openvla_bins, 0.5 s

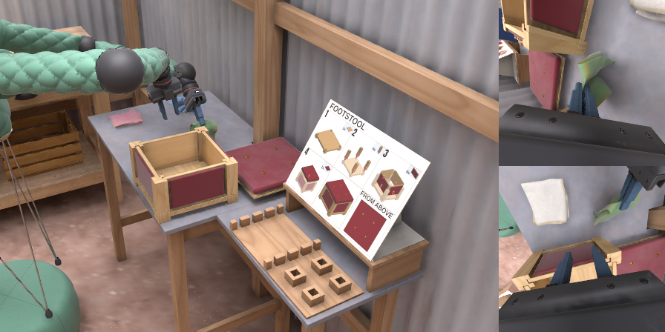R -278 -186 1976, 14 79 60, 86 -40 32, 36. L -181 -165 2135, 34 93 -15, -35 27 90, 3. Base. Camera 1103, 1 -85 -53

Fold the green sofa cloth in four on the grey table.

128 128 128 128 128 128 84 115 131 156 128 128 128 12 128 128 128
